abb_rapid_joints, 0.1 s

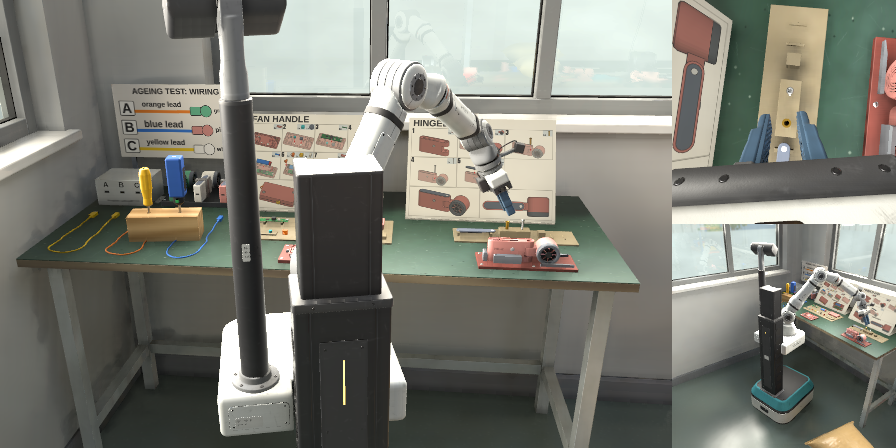R joints 49 30 93 -29 41 -117, 423 -526 84, -3 -45 -89, -100 5 1, 26. Torso joints 358. Base. Camera -1085 115 682, 92 -11 -37, -12 -99 -1
MoveAbsJ [49.1,30.1,93.2,-28.9,40.7,-116.7], vmax, fine, tool0;
g_MoveTo 26.4;
Set_torso [358.4];
Set_base [0.0,0.0,0.0];

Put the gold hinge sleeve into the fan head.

MoveAbsJ [49.3,30.3,93.6,-28.8,39.7,-116.8], vmax, fine, tool0;
